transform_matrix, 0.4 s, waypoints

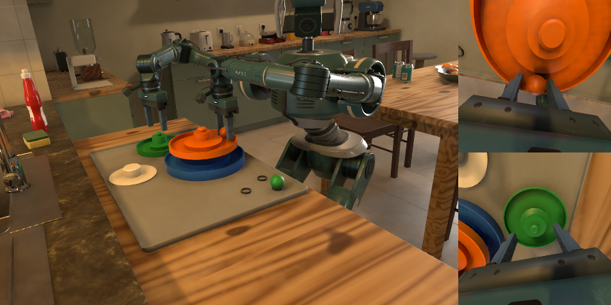R 454 -327 93, 0 0 -100, 1 -100 0, 74. L 366 -76 87, 0 0 -100, -25 -97 0, 49. Base. Camera 1079 711 454, -63 -68 -38, -71 70 -7
right matrix: 1.000 0.009 -0.001 0.454 0.009 -1.000 0.003 -0.327 -0.001 -0.003 -1.000 0.093; gripper: 0.074
left matrix: 0.969 -0.246 0.002 0.366 -0.246 -0.969 0.005 -0.076 0.000 -0.005 -1.000 0.087; gripper: 0.049
base: 0.000 0.000 0.000

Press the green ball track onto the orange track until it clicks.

right matrix: 1.000 0.009 -0.001 0.454 0.009 -1.000 0.003 -0.327 -0.001 -0.003 -1.000 0.086
left matrix: 0.969 -0.246 0.003 0.366 -0.246 -0.969 0.004 -0.076 0.002 -0.005 -1.000 0.094
